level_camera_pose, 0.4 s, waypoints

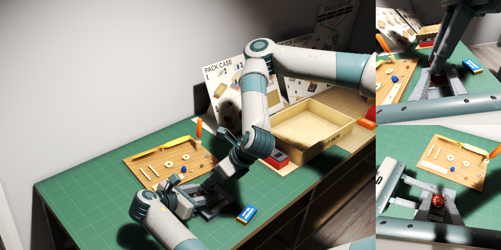R 102 750 809, -39 86 34, 65 0 76, 34. L 100 787 802, 70 37 61, 66 0 -75, 45. Base. Camera 835, 3 56 83, 100 -5 0
R525688452461586534565500576034 L525697451570537561566500425045 B500500500

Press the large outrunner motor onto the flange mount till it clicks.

R525689452461586534565500576000
